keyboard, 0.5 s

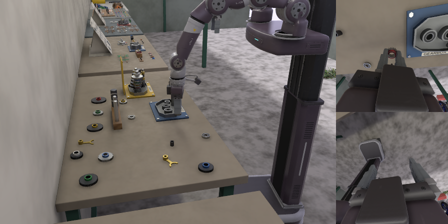R 282 337 1883, 0 100 0, -6 0 100, 94. L 37 571 1235, 1 100 -1, 12 1 99, 23. Base. Camera 648, -1 43 90, 100 1 0

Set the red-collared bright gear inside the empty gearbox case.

L> a38 r4 w91 e1 x23
